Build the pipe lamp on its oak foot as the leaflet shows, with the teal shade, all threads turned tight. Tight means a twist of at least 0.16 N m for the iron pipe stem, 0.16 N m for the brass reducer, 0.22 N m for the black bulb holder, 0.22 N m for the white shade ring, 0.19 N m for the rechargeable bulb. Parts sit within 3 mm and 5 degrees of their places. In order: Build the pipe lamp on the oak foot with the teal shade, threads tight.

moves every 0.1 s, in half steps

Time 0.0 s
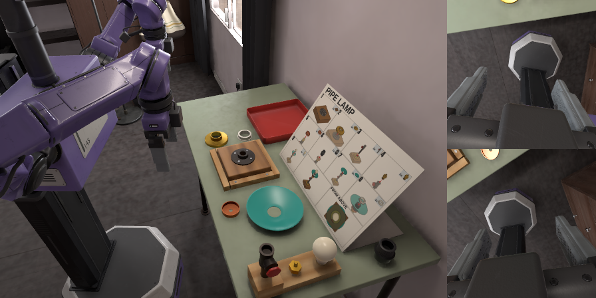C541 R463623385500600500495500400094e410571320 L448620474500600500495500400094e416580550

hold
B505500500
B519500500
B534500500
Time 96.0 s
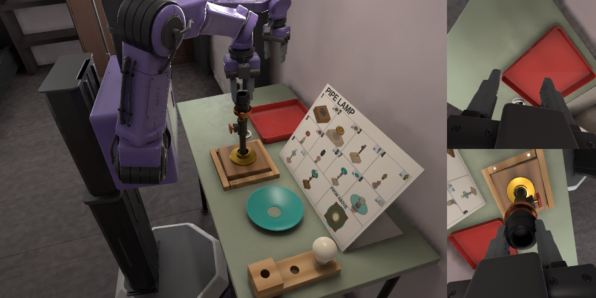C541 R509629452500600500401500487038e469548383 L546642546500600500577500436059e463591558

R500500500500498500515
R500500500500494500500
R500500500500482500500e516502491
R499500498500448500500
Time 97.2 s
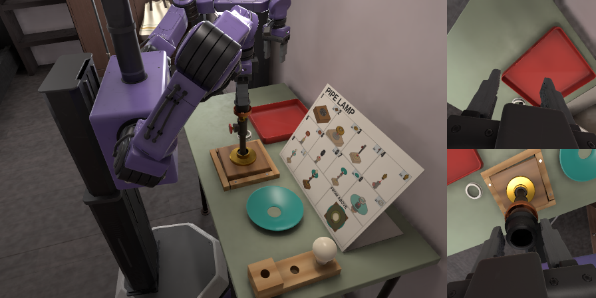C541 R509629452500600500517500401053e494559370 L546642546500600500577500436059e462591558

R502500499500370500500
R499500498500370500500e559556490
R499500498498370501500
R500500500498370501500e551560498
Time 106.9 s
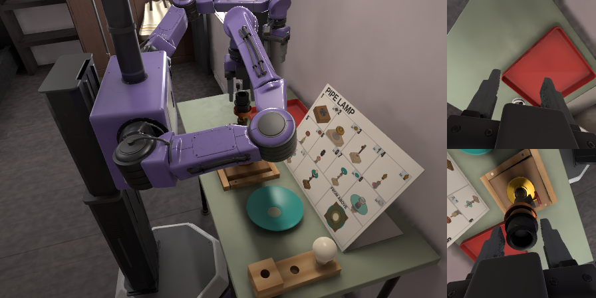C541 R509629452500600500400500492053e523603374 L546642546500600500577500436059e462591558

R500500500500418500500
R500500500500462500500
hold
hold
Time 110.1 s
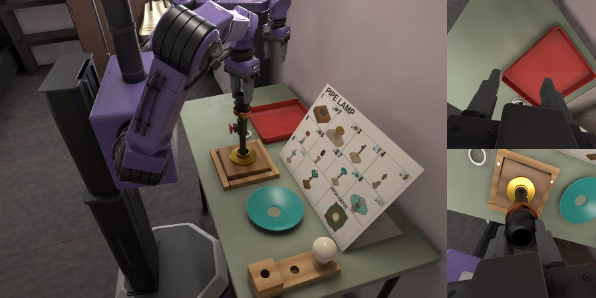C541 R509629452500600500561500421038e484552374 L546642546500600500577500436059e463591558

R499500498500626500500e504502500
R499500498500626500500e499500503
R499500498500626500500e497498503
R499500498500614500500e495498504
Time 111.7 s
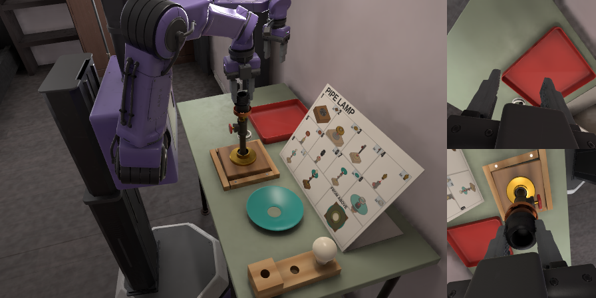C541 R509629452500600500402500480038e471548382 L546642546500600500577500436059e463591558

hold
R499500498500496500515
R499500498500484500500
R499500498500452500500
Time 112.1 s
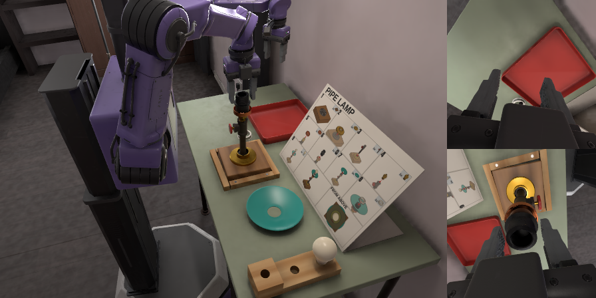C541 R509629452500600500404500473053e471548381 L546642546500600500577500436059e463591558

R500498500500424500500e544512475
R500498500500438500500
R502498499500470500500
hold
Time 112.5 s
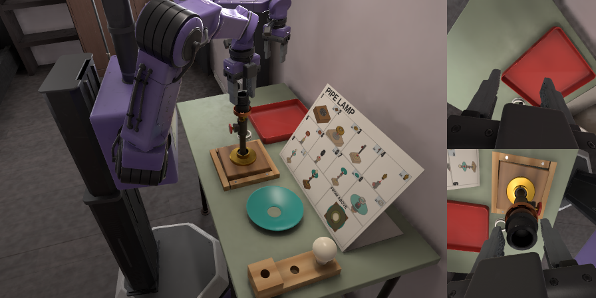C541 R509629451500600500418500442053e477550378 L546642546500600500577500436059e462591558

hold
hold
R500502500500500500460
R500502500500500500460
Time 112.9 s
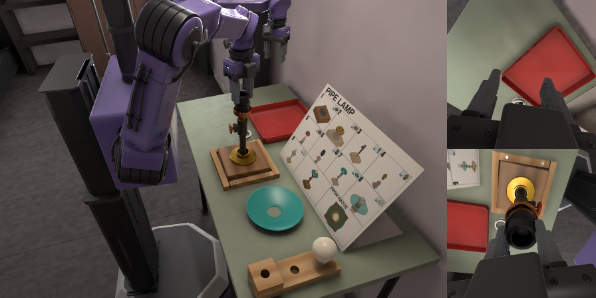C541 R509629452500600500418500442038e477550378 L546642546500600500577500436059e463591558

R500500500500500500462
hold
R500500500500512500500
R499500498500534500500
R499502498500556500500
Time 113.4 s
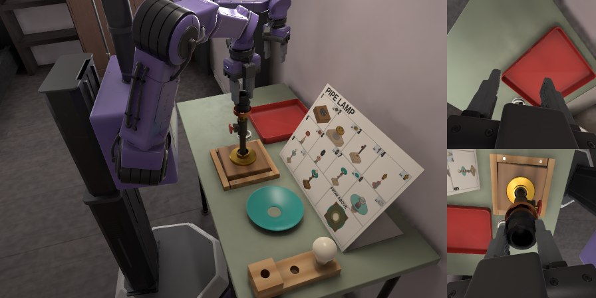C541 R509629452500600500412500453038e475549379 L546642546500600500577500436059e463591558

R500502500500564500500e467490521
R498502501500554500500
hold
hold
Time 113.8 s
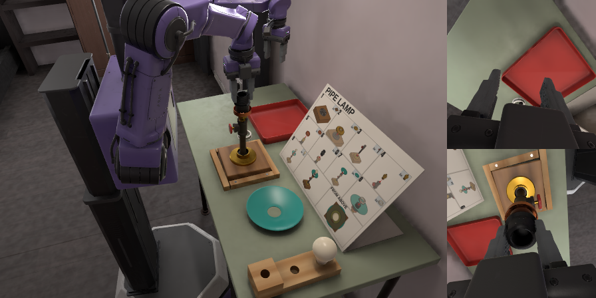C541 R509629452500600500402500479038e471548382 L546642546500600500577500436059e463591558

R499502498500506500500
hold
R499502498500504500515
hold
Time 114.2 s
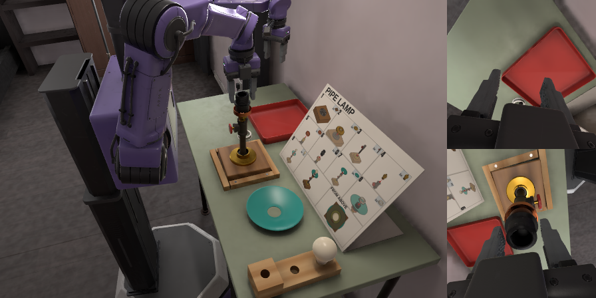C541 R509629452500600500402500480053e470548382 L546642546500600500577500436059e462591558

hold
hold
R500496500
R500478500500498500500
R502456499500494500500
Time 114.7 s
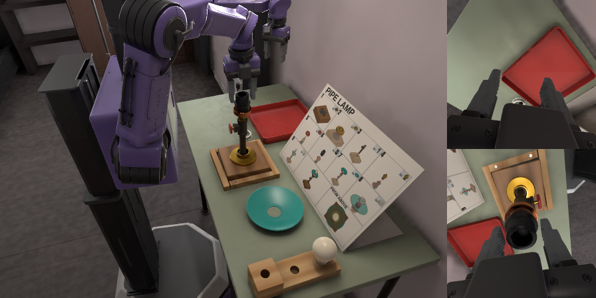C541 R509628452500600500402500480053e470548382 L546642546500600500577500436059e463591558

R515440494501486497500
R532438484501480493500e508500473
R562456467503474486500e518504460
R585484450506472482500e525506448
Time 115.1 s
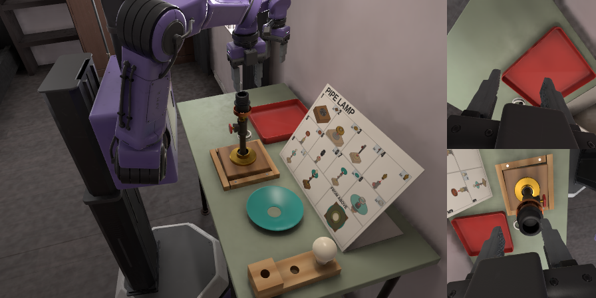C541 R515617449505600502405505469053e471548376 L545642546500600500577500436059e463591558

R599516431508472479500e531510435
R599540421510472478500e535516420
R587560415512472477500e546532400
R573574412512472477500e542542390
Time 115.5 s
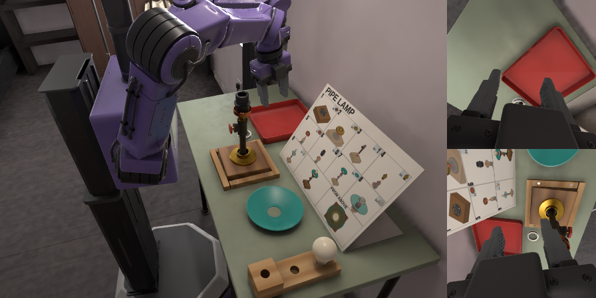C541 R533623435517598510414520452053e478551361 L546642546500600500577500436059e462591558

R557582410512472477500e535552383
R545588407513472479500e527568375
R528592408515472480500e514578370
R514594407515472480500e498588373
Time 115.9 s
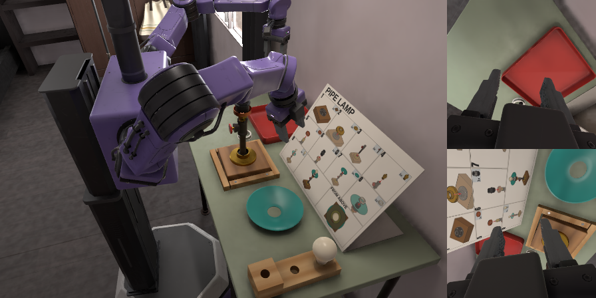C541 R543639417527594523428535440053e484563338 L546642546500600500577500436059e462591558

R499594411516474482500e482606371
R488590416517474484500e469638367
R482576432514478487500e461640388
R479560446510482489500e454626418
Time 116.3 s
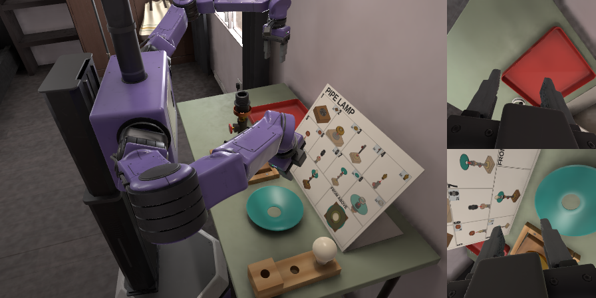C541 R542656401532587538444550434053e478587313 L546642546500600500577500436059e462590558

R479548457508486492500e449622437
R480544463508488494500e445658448
R477542466508488494500e436706467
R474542465508488494500e423710492
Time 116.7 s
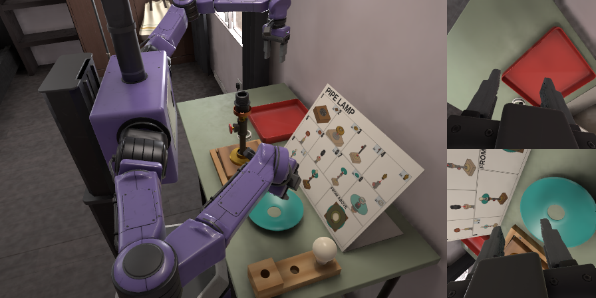C541 R538665394532582547453557432053e467618303 L546642546500600500577500436059e462591558

R472540464508488494500e414666513
R473540462507488495500e415606519
R467544460508486494500e404578524
R452558449512482493500e377582542
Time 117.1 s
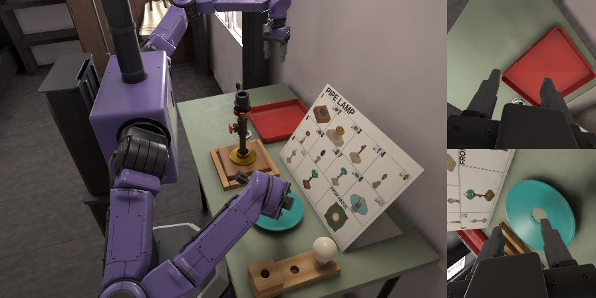C541 R533673387531578555462563432053e450644306 L546642546500600500577500436059e462591558

R440568441517480493500e362578559
R441564449513482494500e382544551
R455548465509488496500e423504529
R475526482e464488507
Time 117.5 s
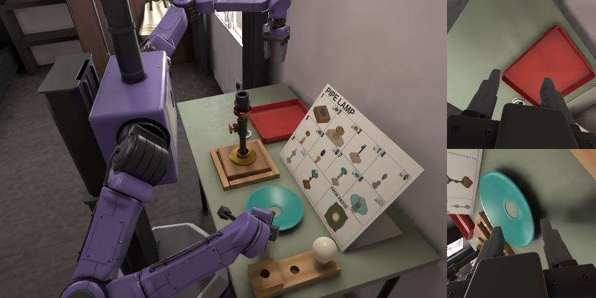C541 R522684377528571565472571435053e428654315 L545642545500600500577500436059e463590558

hold
hold
hold
R506516515500500500469
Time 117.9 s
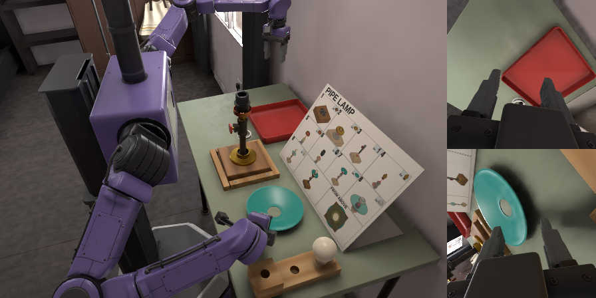C541 R521685377528571565473571435053e426653315 L546642546500600500577500436059e463591558

R514532529
R518542538e533512497
R517538534e530514498
R508524523e518510501
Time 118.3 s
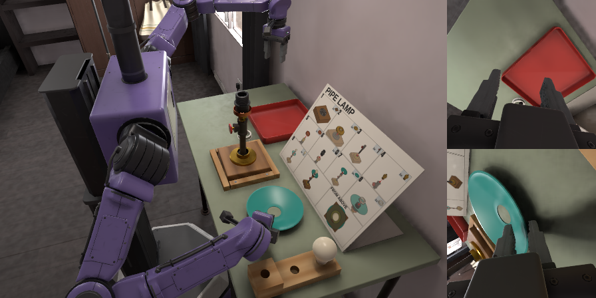C541 R524692383527571565473571435022e432655314 L546642546500600500577500436059e462591558

R502510510500500500500e507504501
hold
hold
hold
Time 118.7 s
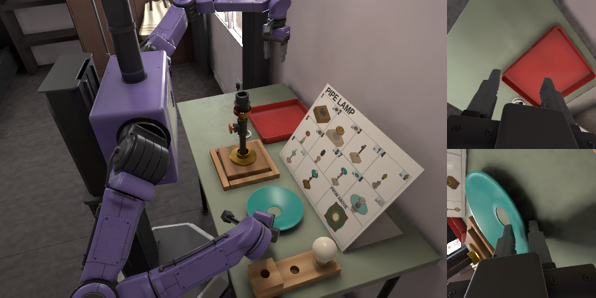C541 R524693384527571565473571435022e433655314 L546642546500600500577500436059e462590558

R500500500500500500478
hold
hold
hold
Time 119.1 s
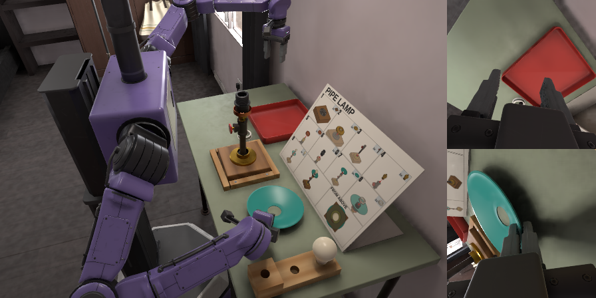C541 R525693384528570566473572436007e432656315 L545642546500600500577500436059e463590558

R499494498504500498500
R499476498515500496500
R499462498525500492500e473498509
R501454497529500487500e472492506
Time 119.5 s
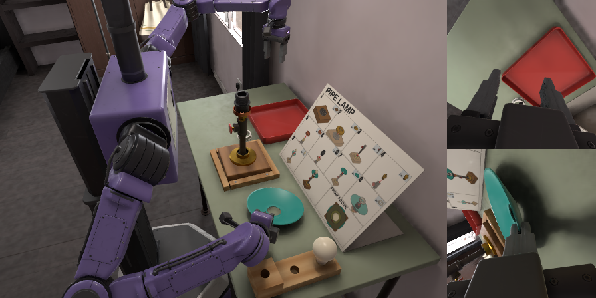C541 R524687384531559574477581445002e429657317 L546642546500600500577500436059e462590558

R501452497529500487500e475488502
R501446497529500487500e479490502
R498440501522494491500e498476486
R494430502511482495500
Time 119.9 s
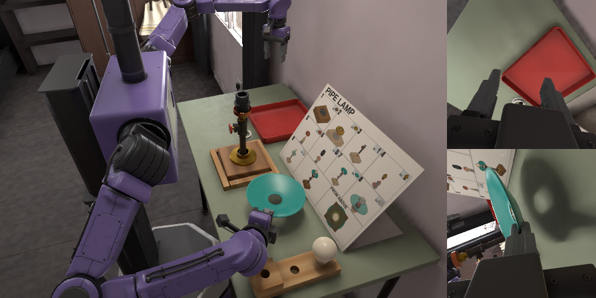C541 R524677384532544584484590459002e425654316 L546642546500600500577500436059e463591558

R493410509504468498500
R489386516503458501500e578456453
R487370525503452501500e596450454
R485364535502450499500e606438459
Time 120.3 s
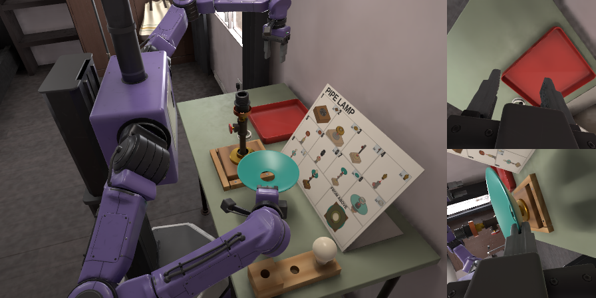C541 R522655387508543590496590457002e438645307 L546642546500600500577500436059e463591558

R483368546502450499500e616418466
R482372555502450499500
R484378568502456499500
R484384579500466500500
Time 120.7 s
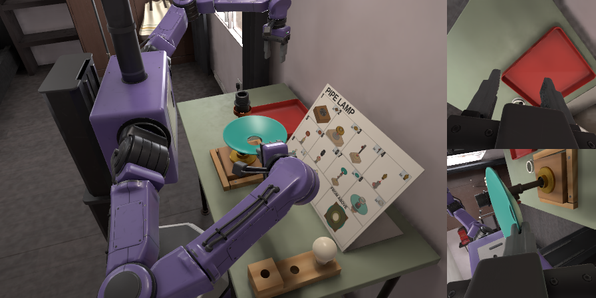C541 R519631399479543588510590458002e461625302 L546642545500600500577500436059e463591558

R483394592500478500500
R486406604
R486428615
R487450623503500501500
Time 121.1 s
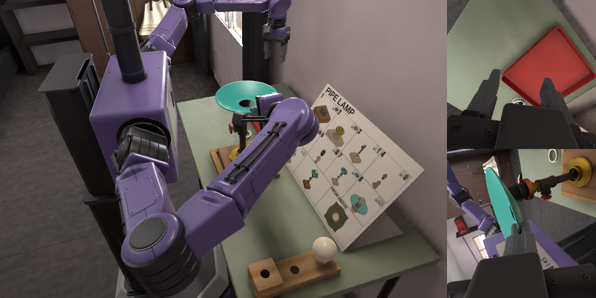C541 R516615419473544586513590458002e476601307 L546642546500600500577500436059e463591558

R488478614
R490506593
R493518560
hold
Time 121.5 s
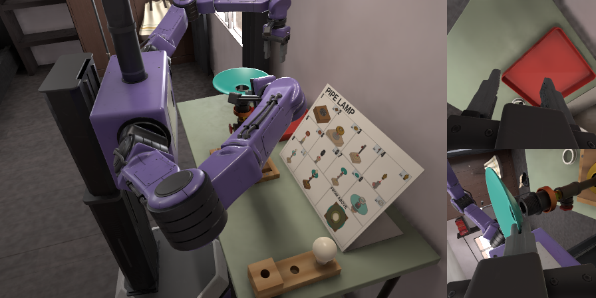C541 R514615436472544586512590458002e485589316 L546643546500600500577500436059e463591558

R500504504
hold
R502500499502500499500
hold
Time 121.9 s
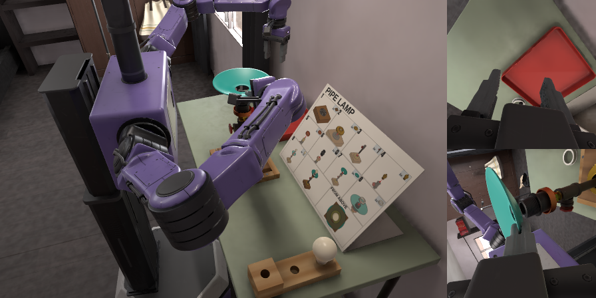C541 R514616436473543586513590459002e486589316 L546642546500600500577500436059e463591558

hold
R498514501502500499500
R498526501504500498500
R498532501
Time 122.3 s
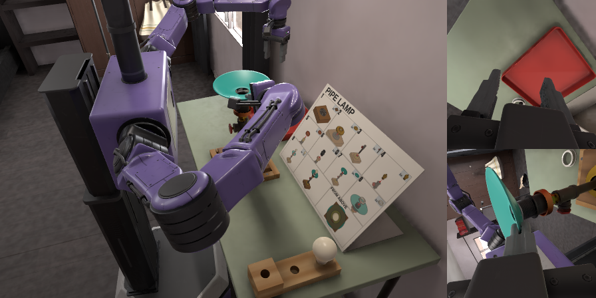C541 R514619436473542587514591460002e486590316 L546642546500600500577500436059e463591558

R500526500
hold
hold
R497500499
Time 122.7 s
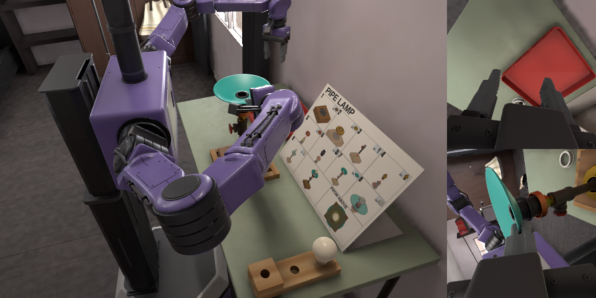C541 R514621436473542587514591460002e487591316 L546642546500600500577500436059e463591558

hold
hold
R500510500
R500522500
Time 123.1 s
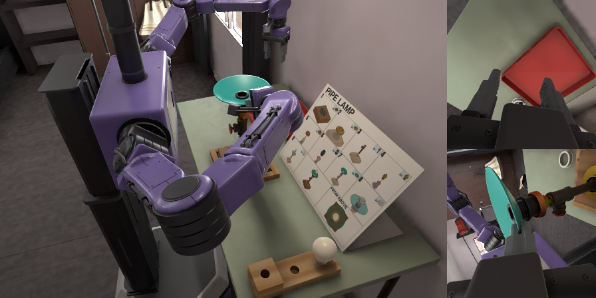C541 R514623436473542587514591460002e487591316 L546642546500600500577500436059e463591558

R500528500
R500526500
R500518500
hold
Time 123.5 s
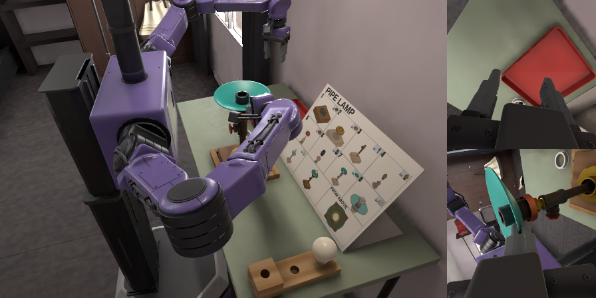C541 R514627436473542587513591460002e488592316 L546642546500600500577500436059e463591558

hold
hold
R498500501497500499520 L500500500500500500515
hold
hold
